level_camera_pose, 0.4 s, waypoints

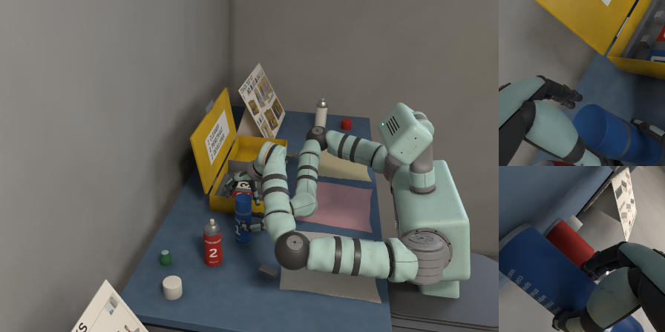R 0 858 1180, -96 9 27, -27 1 -96, 45, tips 13 8 105, 18 66 105, 4 66 105. L -3 776 1182, -1 100 -1, 86 0 -51, 81, tips 13 10 103, 18 -89 104, 3 -89 105. Base. Camera 946, 1 49 87, 100 -2 0
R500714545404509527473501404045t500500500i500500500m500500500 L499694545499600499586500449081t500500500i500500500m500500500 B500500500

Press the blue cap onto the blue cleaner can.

R500714545404509527473502404030t502535491i499478494m500489497 L499684542491599496583505444081
